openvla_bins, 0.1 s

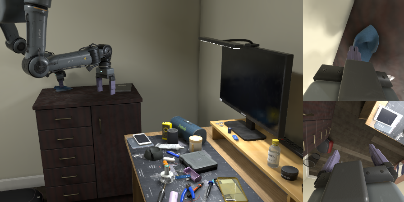R -241 -55 1614, 2 96 28, 73 18 -66, 94. L -680 -117 2294, -2 76 65, 43 60 -68, 2. Base. Camera 550, -2 -96 -28

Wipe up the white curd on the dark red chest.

128 128 128 128 128 128 255 129 125 118 122 131 126 0 128 128 128
